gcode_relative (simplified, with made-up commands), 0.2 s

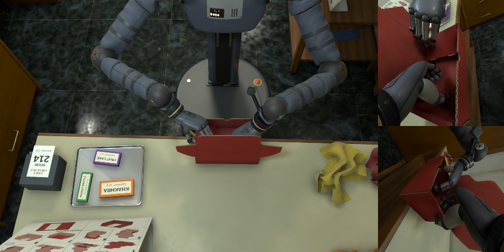R 548 -70 67, 61 14 -78, -3 99 15, 32, tips 15 24 124, 21 73 126, 4 69 125, -12 70 122, -28 72 109. L 521 68 17, -1 -1 -100, -53 85 0, 47, tips 15 -17 124, 20 -82 125, 4 -77 125, -13 -80 122, -28 -82 109. Base. Camera 1015 6 1218, -42 -9 -90, -7 100 -7

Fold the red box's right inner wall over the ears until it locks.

T1 G91 G1 X1.2 Y1.0 Z-13.2 A-4.0 B-0.4 C0.1 S31.0
T1 M100 (index) -0.3 -1.1 -0.1
T2 G91 G1 X0.0 Y0.0 Z0.0 A0.0 B0.0 C0.0 S50.0
